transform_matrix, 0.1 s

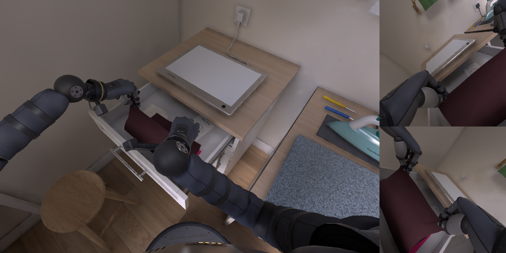R 429 -5 873, 23 -6 -97, 94 -25 24, 0, tips 16 45 124, 22 53 126, 3 49 124, -13 47 122, -27 49 109. L 587 153 872, 16 -19 -97, -61 75 -24, 0, tips 11 -46 124, 21 -50 126, 1 -53 127, -13 -47 121, -27 -49 109. Base. Head -5 55. Camera 122 -6 1370, 57 -5 -82, -9 -100 0
right matrix: 0.260 0.937 0.235 0.429 0.966 -0.254 -0.055 -0.005 0.008 0.241 -0.970 0.873; gripper: 0.000; thumb: 0.016 0.045 0.124; index: 0.022 0.053 0.126; middle: 0.003 0.049 0.124; ring: -0.013 0.047 0.122; little: -0.027 0.049 0.109
left matrix: -0.777 -0.609 0.155 0.587 -0.629 0.755 -0.188 0.153 -0.003 -0.243 -0.970 0.872; gripper: 0.000; thumb: 0.011 -0.046 0.124; index: 0.021 -0.050 0.126; middle: 0.001 -0.053 0.127; ring: -0.013 -0.047 0.121; little: -0.027 -0.049 0.109
base: 0.000 0.000 0.000
head: -0.087 0.959

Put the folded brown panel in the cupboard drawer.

right matrix: 0.264 0.938 0.225 0.429 0.964 -0.258 -0.056 -0.006 0.005 0.232 -0.973 0.869; thumb: 0.021 0.086 0.098; index: 0.018 0.024 0.112; middle: 0.005 0.037 0.118; little: -0.028 0.049 0.109
left matrix: -0.778 -0.610 0.152 0.588 -0.629 0.756 -0.183 0.153 -0.003 -0.238 -0.971 0.868; thumb: 0.021 -0.086 0.098; index: 0.018 -0.024 0.112; middle: 0.006 -0.037 0.118
head: -0.085 0.959
